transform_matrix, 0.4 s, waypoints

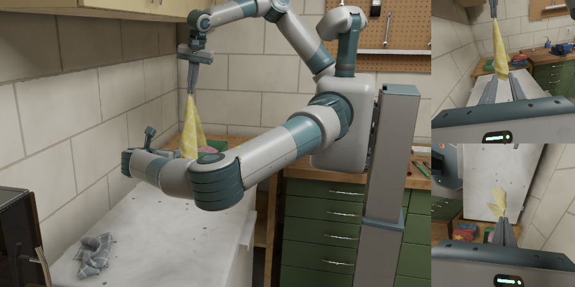R 606 25 444, 20 -11 -97, 95 26 17, 2. L 568 250 265, 13 -97 -21, -99 -14 0, 31. Base. Camera -35 1243 665, 38 -87 -30, -91 -40 1
right matrix: -0.233 0.952 0.201 0.606 0.960 0.258 -0.107 0.025 -0.153 0.168 -0.974 0.444; gripper: 0.002
left matrix: 0.030 -0.991 0.132 0.568 -0.209 -0.136 -0.968 0.250 0.977 0.001 -0.211 0.265; gripper: 0.031
base: 0.000 0.000 0.000

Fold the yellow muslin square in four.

right matrix: -0.306 0.929 0.210 0.608 0.904 0.352 -0.243 0.026 -0.300 0.116 -0.947 0.450; gripper: 0.000
left matrix: 0.013 -0.994 0.109 0.569 -0.091 -0.110 -0.990 0.254 0.996 0.003 -0.092 0.245
